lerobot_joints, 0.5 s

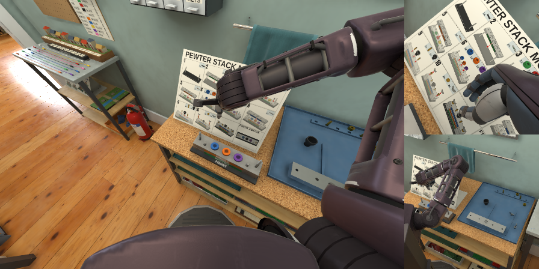R joints 123 33 -123 130 62 -70 109, 459 -74 158, 4 0 -100, 99 -11 4, 14, tips 13 26 104, 20 53 106, 6 53 105, -8 34 55, -18 33 51. Torso joints 599. Base. Camera 123 -4 509, 57 -2 -82, -3 -100 0
{"j1.pos": 123.1, "j2.pos": 32.7, "j3.pos": -123.2, "j4.pos": 129.8, "j5.pos": 61.8, "j6.pos": -70.0, "j7.pos": 109.4, "grip.pos": 18, "thumb_x.pos": 12.6, "thumb_y.pos": 26.1, "thumb_z.pos": 104.4, "index_x.pos": 20.1, "index_y.pos": 52.8, "index_z.pos": 105.6, "middle_x.pos": 5.6, "middle_y.pos": 53.3, "middle_z.pos": 105.4, "ring_x.pos": -8.0, "ring_y.pos": 33.6, "ring_z.pos": 55.4, "little_x.pos": -18.0, "little_y.pos": 33.2, "little_z.pos": 50.6, "t1.pos": 598.8, "forward.pos": 0.0, "left.pos": 0.0, "turn_left.pos": 0.0}

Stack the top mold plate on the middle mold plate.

{"j1.pos": 136.1, "j2.pos": 48.2, "j3.pos": -124.5, "j4.pos": 123.2, "j5.pos": 76.5, "j6.pos": -69.5, "j7.pos": 85.1, "grip.pos": 18, "thumb_x.pos": 12.6, "thumb_y.pos": 26.2, "thumb_z.pos": 104.4, "index_x.pos": 20.1, "index_y.pos": 52.7, "index_z.pos": 105.6, "middle_x.pos": 5.6, "middle_y.pos": 53.2, "middle_z.pos": 105.4, "ring_x.pos": -8.0, "ring_y.pos": 33.5, "ring_z.pos": 54.6, "little_x.pos": -17.9, "little_y.pos": 33.2, "little_z.pos": 50.5, "t1.pos": 598.7, "forward.pos": 0.0, "left.pos": -0.1, "turn_left.pos": 0.0}
